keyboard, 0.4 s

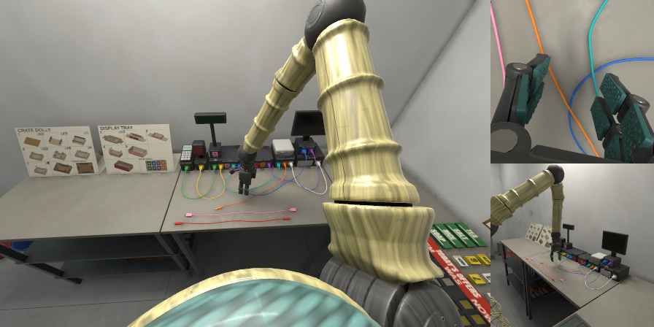R -1 684 575, -4 100 1, 21 0 98, 59. Base. Head -27 42. Camera 763, 0 67 74, 100 0 0

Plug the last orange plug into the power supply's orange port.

> a83 f7 s53 q24
